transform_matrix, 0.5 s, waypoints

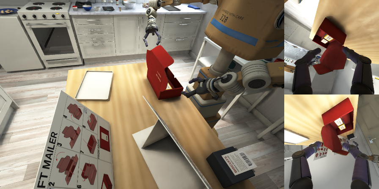R 479 -218 1057, 17 77 -62, -86 42 29, 60, tips 0 -38 146, 0 38 146. L 425 218 1012, 14 -72 -68, 76 51 -39, 59, tips 0 38 146, 0 -37 147. Base. Camera 828 656 1465, -24 -67 -70, -96 27 6
right matrix: -0.478 -0.863 0.165 0.479 -0.487 0.417 0.767 -0.218 -0.731 0.286 -0.620 1.057; gripper: 0.060; thumb: 0.000 -0.038 0.146; index: 0.000 0.038 0.146
left matrix: -0.631 0.763 0.143 0.425 0.459 0.515 -0.724 0.218 -0.626 -0.391 -0.675 1.012; gripper: 0.059; thumb: 0.000 0.038 0.146; index: 0.000 -0.037 0.147
base: 0.000 0.000 0.000

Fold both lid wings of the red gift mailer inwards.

right matrix: -0.240 -0.958 0.160 0.496 -0.611 0.277 0.741 -0.229 -0.754 0.080 -0.652 1.040; gripper: 0.059; thumb: 0.000 -0.038 0.145
left matrix: -0.305 0.935 0.180 0.484 0.605 0.336 -0.722 0.235 -0.736 -0.111 -0.668 1.023; gripper: 0.060
base: 0.000 0.001 0.000
